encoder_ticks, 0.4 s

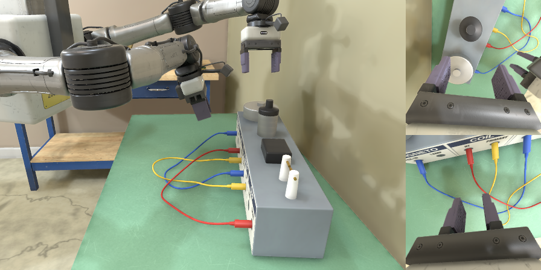R joints 95 22 -91 107 75 -85 78, 517 -16 984, 34 5 -94, 14 -99 0, 32. L joints 108 11 -97 56 113 -84 -27, 663 31 1106, 9 -24 -97, -95 -31 -1, 72. Torso joints 256. Base. Camera 660 -810 1253, -16 91 -39, 98 18 1
3131,2297,1015,3263,2905,1078,2930,32,3273,2176,948,2681,3330,1096,1737,72,256,0,0,2048

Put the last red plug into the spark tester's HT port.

3138,2302,1022,3282,2915,1066,2942,32,3280,2189,954,2694,3332,1086,1740,72,256,0,0,2048
